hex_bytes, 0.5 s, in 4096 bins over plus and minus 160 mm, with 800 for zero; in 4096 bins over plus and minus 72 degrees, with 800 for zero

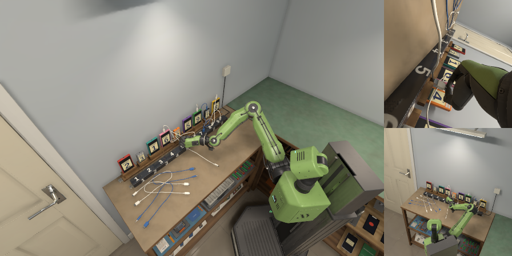R -92 953 844, -65 21 73, -75 -7 -65, 0, tips 17 39 107, 19 51 108, 7 45 63, -10 43 56. Base. Camera 1041, -2 72 70, 100 3 0

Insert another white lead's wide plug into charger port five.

89E7E880D8138137F9FFF80080E7F38017F37F3800800800800800800800800800
